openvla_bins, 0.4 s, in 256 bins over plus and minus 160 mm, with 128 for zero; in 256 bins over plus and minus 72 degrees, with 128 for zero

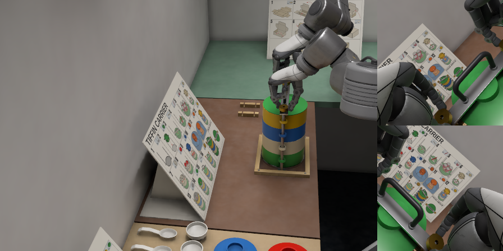R 311 -147 1529, 7 85 52, -100 7 3, 10, tips 15 31 134, 16 68 135, 7 47 72, -11 44 64. L 278 -59 1393, 7 85 52, 88 19 -43, 10, tips 15 -32 134, 20 -68 136, 7 -47 71, -11 -44 63. Base. Camera 950, -7 -85 -53

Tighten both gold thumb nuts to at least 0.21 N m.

128 128 128 134 196 171 0 128 128 127 128 128 128 128 129 125 128 128 127 128 128 128 133 188 166 0 128 128 128 128 129 127 128 128 126 128 126 126 128 128 128
